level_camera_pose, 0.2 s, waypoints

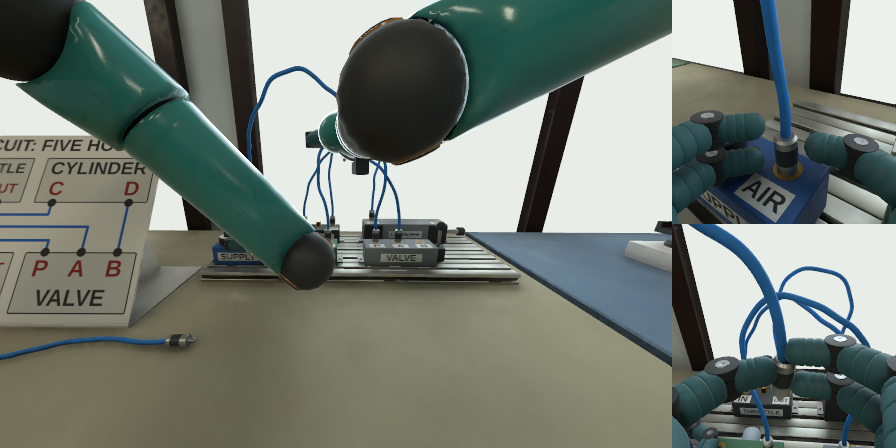R 17 -19 385, -8 5 100, 100 -1 8, 5, tips 0 -13 129, 12 9 130, -12 10 132. L -170 151 453, -57 11 82, 82 9 56, 23, tips 0 21 130, 12 -19 130, -12 -19 131. Base. Camera 232, 0 28 96, 100 0 0
R504495346492505600600499508005t500500500i500500500m500500500 L458538363443511582582509556023t500500500i500500500m500500500 B500500500

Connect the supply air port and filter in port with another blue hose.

R504495346492505599600499509000t500509495i500493496m500491496 L458538363443511582582509556024t500501499i500498500m500499500
